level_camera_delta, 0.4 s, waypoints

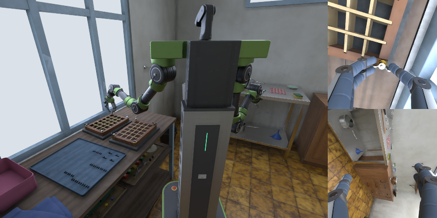R 822 496 1342, 71 28 65, 20 -96 19, 126, tips 0 -75 146, 12 74 147, -12 74 147. L -493 636 1413, 0 100 -1, -93 0 37, 26, tips 0 22 145, 12 -21 147, -12 -22 147. Base. Camera 721, 0 40 92, 100 1 0

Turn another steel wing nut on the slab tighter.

R500497500500500500500i500500500m500500500 L500495500500500500501t500500500i500500500m500501500 B500500500
